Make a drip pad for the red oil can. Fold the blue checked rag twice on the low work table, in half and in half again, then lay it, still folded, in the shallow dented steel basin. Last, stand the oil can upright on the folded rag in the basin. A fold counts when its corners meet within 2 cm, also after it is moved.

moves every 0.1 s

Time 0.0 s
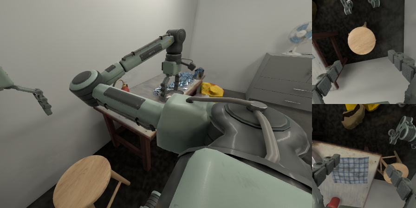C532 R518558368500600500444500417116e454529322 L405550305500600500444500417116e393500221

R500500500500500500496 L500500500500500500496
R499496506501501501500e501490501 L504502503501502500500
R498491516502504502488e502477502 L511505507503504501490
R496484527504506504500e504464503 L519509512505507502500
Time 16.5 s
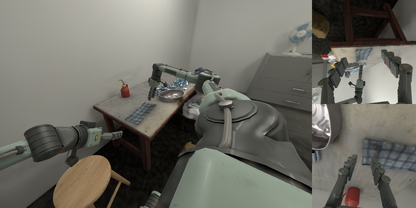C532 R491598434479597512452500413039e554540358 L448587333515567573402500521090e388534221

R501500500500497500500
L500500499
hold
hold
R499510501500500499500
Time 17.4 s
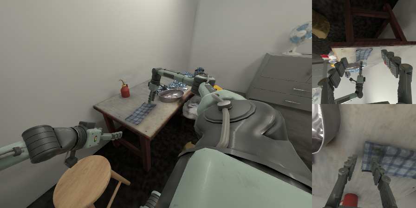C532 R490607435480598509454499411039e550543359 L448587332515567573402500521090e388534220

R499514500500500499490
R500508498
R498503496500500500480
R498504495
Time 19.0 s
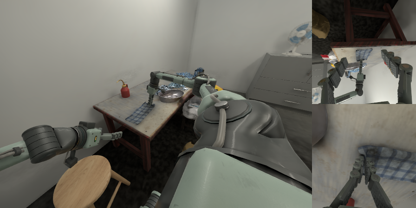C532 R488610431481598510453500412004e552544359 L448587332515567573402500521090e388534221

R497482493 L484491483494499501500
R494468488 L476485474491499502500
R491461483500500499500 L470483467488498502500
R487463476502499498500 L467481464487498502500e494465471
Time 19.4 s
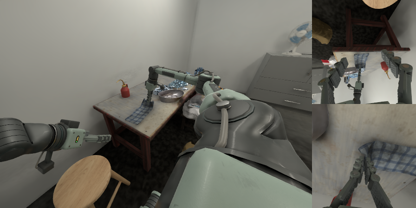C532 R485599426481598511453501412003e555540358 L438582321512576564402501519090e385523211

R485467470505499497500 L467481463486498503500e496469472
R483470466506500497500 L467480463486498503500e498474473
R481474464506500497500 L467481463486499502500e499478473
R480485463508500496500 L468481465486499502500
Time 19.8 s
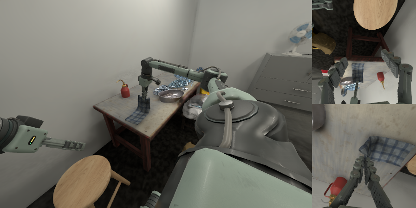C532 R478585411486597520454511412003e560536357 L423573305508587548401501516090e383511199

R479497461510500494500 L470482468487498502500
R480510463510500494500e492502503 L477487475490498502500
R482516467510500494500e488504504 L484492483493499502500
R487514476507500496500e489508503 L492496492
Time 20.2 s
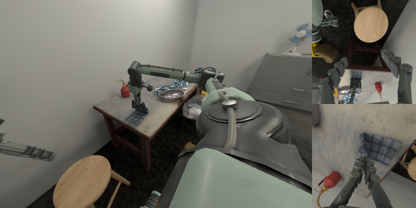C532 R470587396494593535455529415003e556537358 L413567294505594535401500514090e384507192

R491510484504500497500
R496506493502500499500 L500500500
R499502498
hold
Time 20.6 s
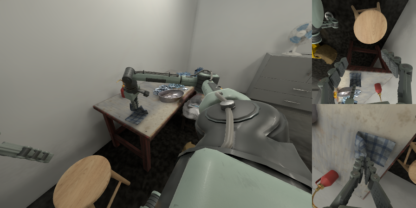C532 R467590391496592539456534417003e554539358 L413567293505594534401500514090e384506192

hold
hold
R497505496504499498500
R494510491508498496500
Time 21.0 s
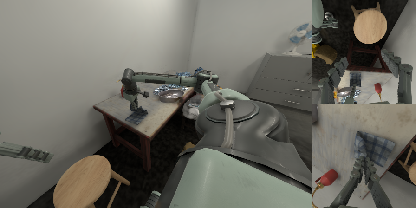C532 R466592390498590543457538418003e553540359 L413567293505594534401500514090e384506192

R492516487511497494500
R491519484513496493500
R491519485514497493500
R492518486513498494500
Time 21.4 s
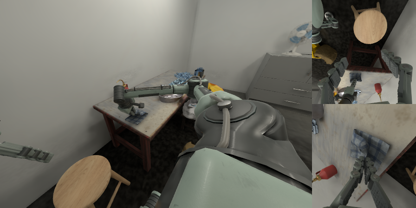C532 R463599384504580560466557425003e546546359 L413567293505594534401500514090e384506192

R493518488511499495500
R494519490510499495500
R495517492508499496500
R496512493506500497510
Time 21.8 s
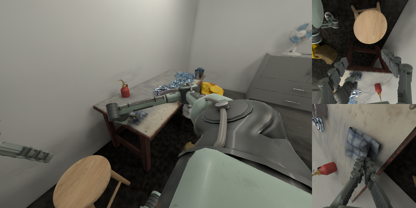C532 R460606380507572570470568433003e538553359 L413567293505594534401500514090e384506192

R498504495503500499509
R499498497501500500519
R500495498
R499496498
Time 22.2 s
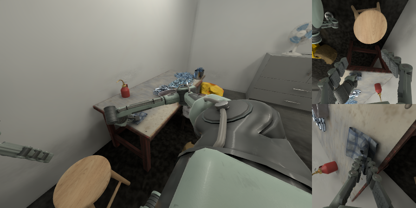C532 R460606378508569572471570435014e536554359 L413567293505594534401500514090e384506192

hold
R500499500
hold
hold
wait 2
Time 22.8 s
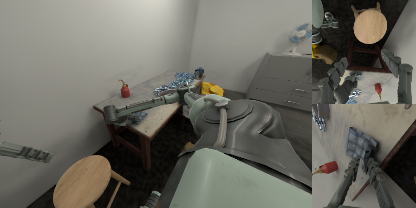C532 R460606378508569572471570435022e536554359 L413567293505594534401500514090e384506192

R497492494496500501503
R494484489492500503505
R496482492489503505500
R500484499486506507506e509486503
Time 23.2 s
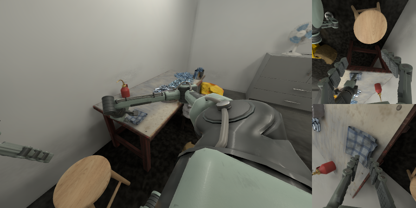C532 R458600375506579562465559427028e536552359 L413567293505594534401500514090e384506192

R503486505485507507500
R505488510485508507500
R506492513484509507500
R507494515484508507500
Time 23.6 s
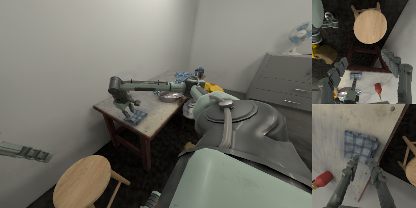C532 R460595379503591540450536421029e542546360 L413567293505594534401500514090e384506192

R509498517484505507500
R510501519484503508500
R511505520485501508500
R511506520486500508500
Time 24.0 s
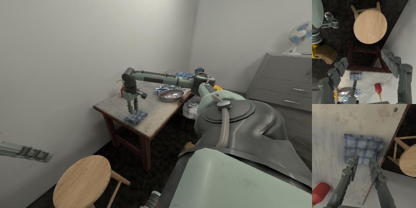C532 R465596388494598517445511417029e551543359 L413567293505594534401500514090e384506192

R508505516489500506500
R505504511493500504500
R503502505497500502500
hold
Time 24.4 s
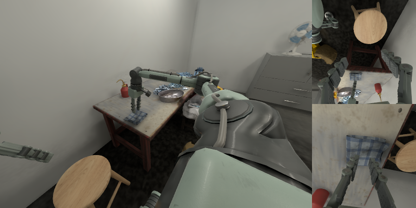C532 R467597392488599507444499417029e554542358 L413567293505594534401500514090e384506192

hold
hold
R499511500
R497521501
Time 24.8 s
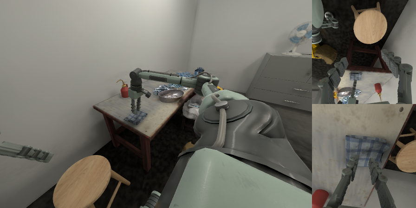C532 R467600392488599508444500417029e554542358 L413567293505594534401500514090e384506192

R497523501
R498519501
R499516500
R499513499
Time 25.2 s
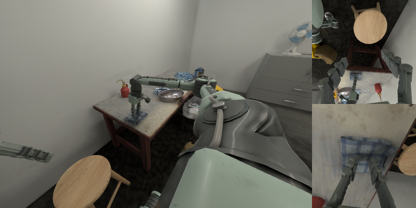C532 R466608392488599508444500417029e553545358 L413567293505594534401500514090e384506192

R495507493
R491502487
R488500483
R488500482
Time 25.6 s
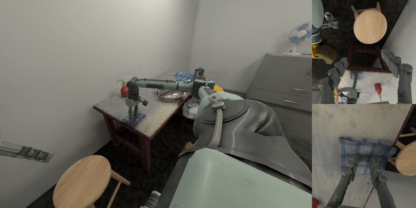C532 R462609386488599508444500417029e551546358 L413567293505594534401500514090e384506192

R489500483
R491501486
R495501492
hold
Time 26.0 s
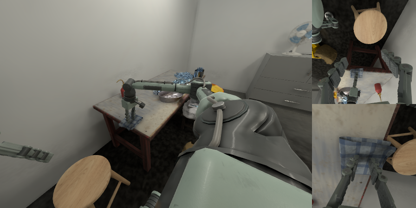C532 R459609381488599508444500417029e549548358 L413567293505594534401500514090e384506192

hold
hold
R500489500502500499505
R499479499505500498517e498492502
R494478494509500496500
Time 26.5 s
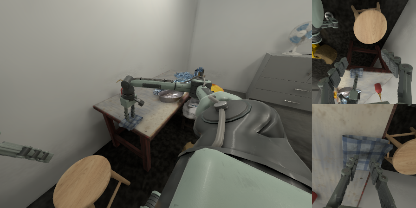C532 R458604381490599514444506417035e549547359 L413567293505594534401500514090e384506192

R490485490513500494527
R486493486515499493500
R485499485516499493518
R484503485516499493500
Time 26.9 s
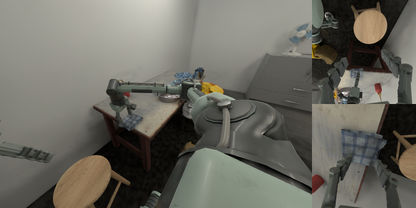C532 R452602375500593536447530421068e539549360 L413567293505594534401500514090e384506192

R485504486515499492521
R487508488515500492500
R490513491516499492519
R495521496515499492500
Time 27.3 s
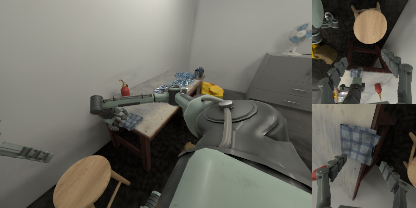C532 R448605370509583554452552429089e524555359 L413567293504594534401500514090e384506192

R499526501513499493511
R501523503510499494500
R501516502506500496500
R501508501503500499500
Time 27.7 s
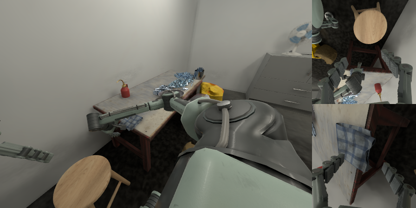C532 R447615371516572567458567438100e518561356 L413567293505594534401500514090e384506192

hold
hold
hold
R505501508
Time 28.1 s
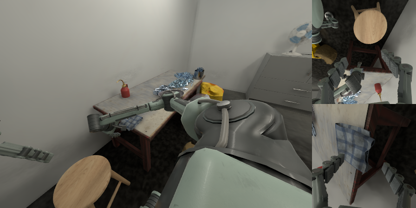C532 R448615371516572568458567439100e518561356 L413567293505594534401500514090e384506192

R510501516500500500495e512492504
R511499518
R510495515500500500481
R505490507
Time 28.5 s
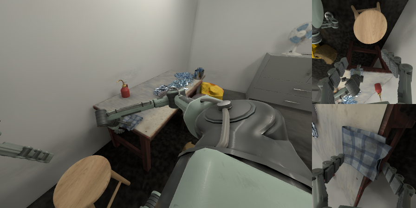C532 R452614378516572568458567439099e524558358 L413567293505594534401500514090e384506192

R500485499500500500470
R498484496
R498487496500500500467
R498494494
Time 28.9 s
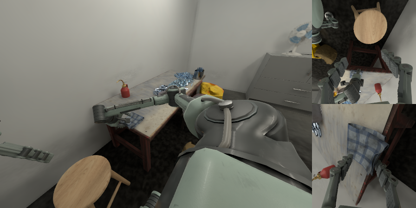C532 R452608377515572567458567438061e524556358 L413567293505594534401500514090e384506192

R497500493500500500474
R496503493
R496505494500500499471
R496506495
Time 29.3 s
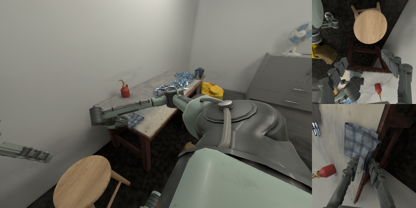C532 R450609374516572567459567438021e522557358 L413567293505594534401500514090e384506192

R496507495500500500473
R496508494
R497508495
R498505497
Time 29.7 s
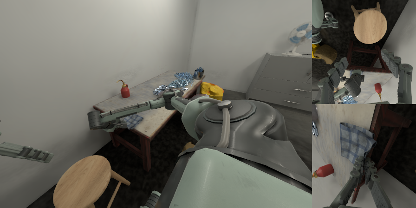C532 R448612372516572568458567438004e519559357 L413567293505594534401500514090e384506192

hold
hold
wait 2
R502490502
R503478505
